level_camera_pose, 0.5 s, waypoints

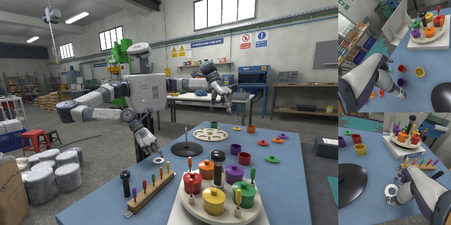R -72 364 719, 36 91 19, 47 0 -88, 39, tips 15 9 125, 15 82 126, 6 44 74, -10 40 65, -21 39 59. L 234 179 755, 0 100 0, -47 0 88, 72, tips 15 12 123, 15 -106 124, 6 -44 75, -10 -40 67, -21 -39 59. Base. Camera 416, -1 23 97, 100 5 0
R482591430536591519547500412039t500500500i500500500m500500500r500500500l500500500 L558545439500600500453500588072t500500500i500500500m500500500r500500500l500500500 B500500500

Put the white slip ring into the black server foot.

R482595430538591520547500412048t500495499i500507500m500500501r500500501 L559545439m501501501r500500499l499500501
